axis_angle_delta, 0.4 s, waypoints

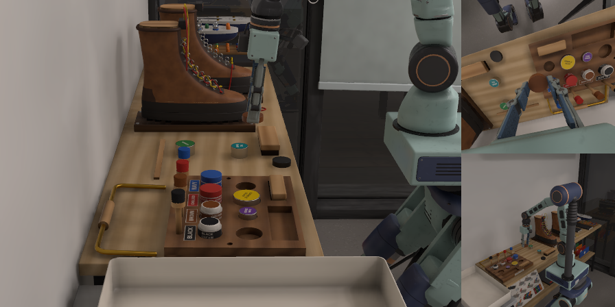R 433 52 194, 11 0 -99, 1 100 0, 46. Base. Camera 512 1574 687, -2 -93 -37, -100 2 1

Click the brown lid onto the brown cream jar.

rotation: 0.81 -0.58 0.04 0.1; gripper: 3.5
base: 0.0 1.4 0.0
